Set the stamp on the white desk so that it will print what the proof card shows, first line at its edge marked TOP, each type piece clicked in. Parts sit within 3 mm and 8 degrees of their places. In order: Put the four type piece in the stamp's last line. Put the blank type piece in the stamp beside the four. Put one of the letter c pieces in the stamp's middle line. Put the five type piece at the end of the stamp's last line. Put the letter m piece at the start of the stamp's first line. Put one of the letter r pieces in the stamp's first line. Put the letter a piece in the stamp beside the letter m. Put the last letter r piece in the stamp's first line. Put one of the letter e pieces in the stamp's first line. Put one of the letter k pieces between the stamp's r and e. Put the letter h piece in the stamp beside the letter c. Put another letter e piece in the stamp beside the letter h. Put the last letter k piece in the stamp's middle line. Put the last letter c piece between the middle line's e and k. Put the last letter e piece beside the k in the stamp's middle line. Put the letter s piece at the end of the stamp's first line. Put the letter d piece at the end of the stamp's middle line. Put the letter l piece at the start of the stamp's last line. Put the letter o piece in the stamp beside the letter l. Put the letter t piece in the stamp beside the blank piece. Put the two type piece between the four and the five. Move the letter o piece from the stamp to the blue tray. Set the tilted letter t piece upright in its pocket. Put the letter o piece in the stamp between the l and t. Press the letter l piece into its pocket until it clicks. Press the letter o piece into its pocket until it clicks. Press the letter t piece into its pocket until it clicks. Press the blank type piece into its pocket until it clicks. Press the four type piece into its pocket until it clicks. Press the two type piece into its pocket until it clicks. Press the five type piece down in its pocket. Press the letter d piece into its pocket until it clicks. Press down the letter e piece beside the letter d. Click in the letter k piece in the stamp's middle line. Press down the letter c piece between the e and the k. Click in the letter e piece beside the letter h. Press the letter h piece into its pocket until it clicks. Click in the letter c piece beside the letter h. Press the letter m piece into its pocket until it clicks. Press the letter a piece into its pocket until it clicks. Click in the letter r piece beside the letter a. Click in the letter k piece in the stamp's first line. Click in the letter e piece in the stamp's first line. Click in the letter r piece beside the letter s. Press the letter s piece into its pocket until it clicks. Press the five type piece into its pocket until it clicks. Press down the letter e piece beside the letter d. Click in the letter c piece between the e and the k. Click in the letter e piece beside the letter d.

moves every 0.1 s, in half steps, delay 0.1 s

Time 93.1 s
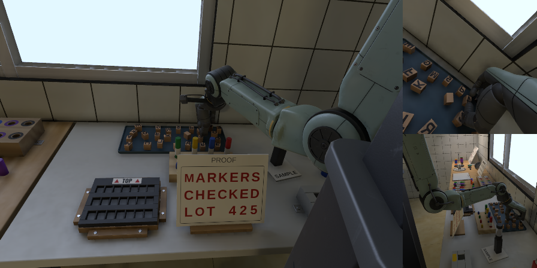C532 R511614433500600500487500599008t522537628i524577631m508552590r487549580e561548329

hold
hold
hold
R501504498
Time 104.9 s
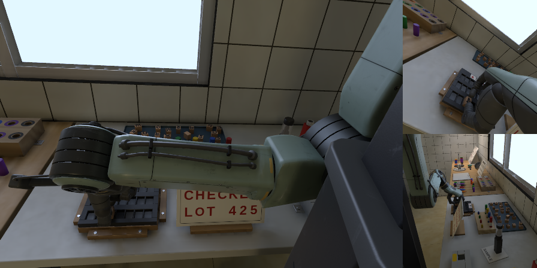C532 R462609339496600496497504600007t522537629i524572631m508554576r486551567e555548317

Rt500502499i500498499
Rt500499500i500501500
hold
Rt500498500i500501500
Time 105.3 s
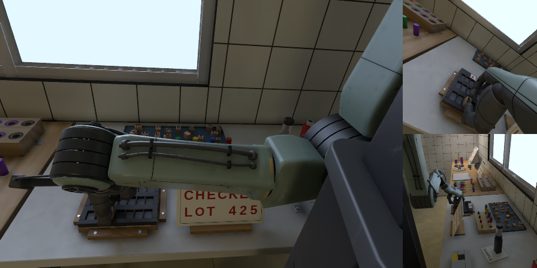C532 R462609339496600496497504600008t522537629i524573631m508554576r486551567e555548317

Rt500498500i499504500m500499504r500499504
Rt500499500m500500507r500499506
Rt500501500m500500507r500499506
R500498500t500501500m500500507r501499507
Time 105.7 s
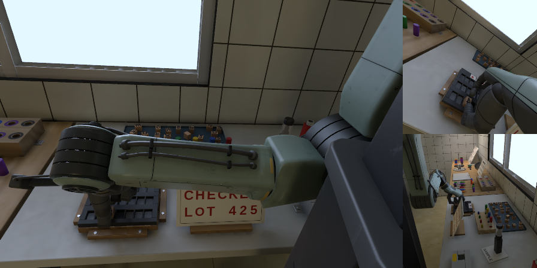C532 R462609339496600496497504600011t522535629i523577631m508553582r486550572e555548317

R500492500m500499506r501499506
R499484504m500500503r500499504
R496474529501494498500m500500502
R490470560501488496500m500500502r500500501
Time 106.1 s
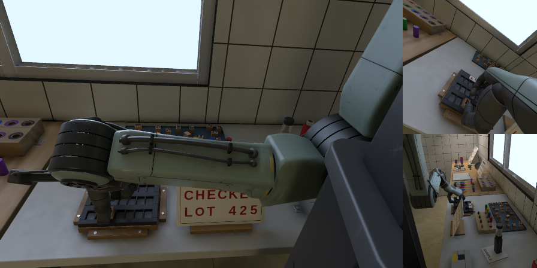C532 R462606340496600496497504600010t522536629i523577631m508553588r487549579e555548317

R487474593501482496500
R490482617502480494500
R500490628502478494500
R510494628504478495500
